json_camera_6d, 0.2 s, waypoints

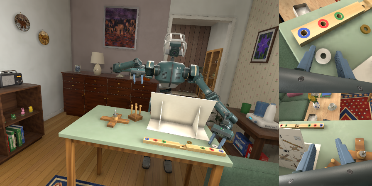R -9 -83 1041, 4 81 -58, -99 -5 -14, 44. L 456 315 849, -63 73 -25, -59 -25 77, 44. Base. Camera 1264, 9 -97 -24
{"right": {"position": [-0.009, -0.083, 1.041], "rotation": [0.141, -0.583, -0.800, -0.989, -0.049, -0.138], "gripper": 0.044}, "left": {"position": [0.456, 0.315, 0.849], "rotation": [-0.499, -0.636, -0.589, -0.593, -0.245, 0.767], "gripper": 0.044}, "base": [0.000, 0.000, 0.000]}

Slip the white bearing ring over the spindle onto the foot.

{"right": {"position": [-0.009, -0.083, 1.040], "rotation": [0.140, -0.582, -0.801, -0.989, -0.048, -0.138], "gripper": 0.044}, "left": {"position": [0.456, 0.317, 0.849], "rotation": [-0.498, -0.637, -0.588, -0.593, -0.245, 0.767], "gripper": 0.009}, "base": [0.000, 0.000, 0.000]}
